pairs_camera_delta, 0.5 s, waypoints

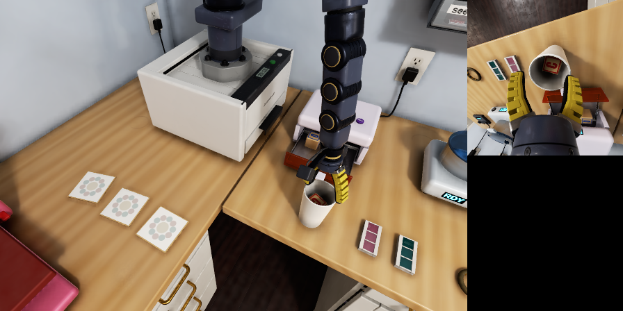R 202 71 573, 8 81 59, -63 -42 65, 59. Camera 605, 0 -68 -73

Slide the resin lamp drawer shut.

position x=+0 y=-9 z=-1 rotation rx=-0.2 ry=-0.5 rz=-0.6 grip=-1
